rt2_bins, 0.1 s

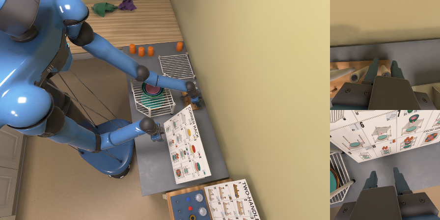R 492 -106 983, 33 6 -94, 18 -98 0, 44. L 763 208 876, 50 0 -87, -1 -100 0, 34. Base. Camera 465 -427 1997, 4 44 -90, 100 6 7

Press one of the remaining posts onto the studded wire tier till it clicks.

0 128 128 128 128 128 128 136 128 128 128 128 128 128 255 128 128 128
